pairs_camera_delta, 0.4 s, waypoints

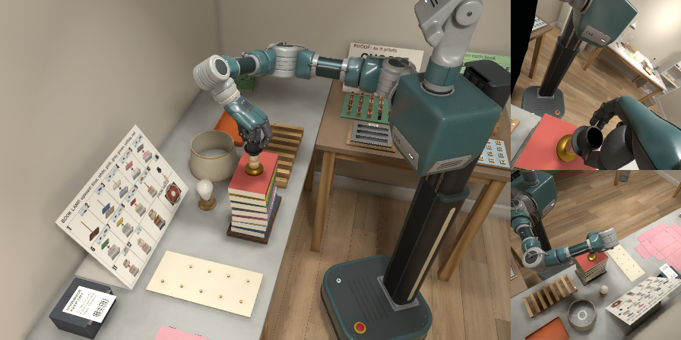R -4 -84 1122, 3 72 69, 91 28 -32, 37, tips 15 20 124, 24 72 125, 7 73 125, -10 40 66, -21 39 60. Base. Camera 1054, -1 -72 -69

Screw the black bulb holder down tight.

position x=+0 y=-1 z=+1 rotation rx=+0.0 ry=+4.1 rz=+3.8 grip=-19 thumb thumb_x=+1 thumb_y=+9 thumb_z=-1 index index_x=-1 index_y=-4 index_z=+0 middle middle_x=+0 middle_y=-4 middle_z=-1 ring ring_x=+0 ring_y=+0 ring_z=-3 little little_x=+0 little_y=+0 little_z=-3 | base forward=+0 left=+0 turn_left=+0.0
